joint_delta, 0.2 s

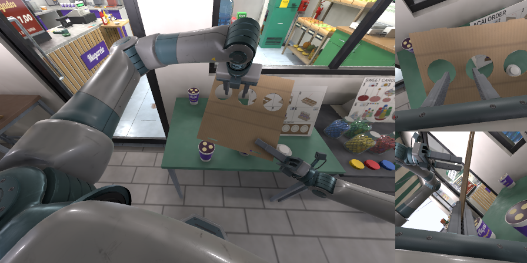R joints 66 59 -109 116 48 40 -114, 502 -93 229, 27 94 19, 57 1 -82, 2. L joints 93 25 -76 117 -114 100 89, 627 51 349, 54 -3 -84, 1 -100 4, 58. Torso joints 770. Base. Head 21 50. Camera 128 26 670, 59 23 -77, 36 -93 0

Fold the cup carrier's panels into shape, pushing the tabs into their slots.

R500499501500501500499498 L491540564501588472493500 B500500500
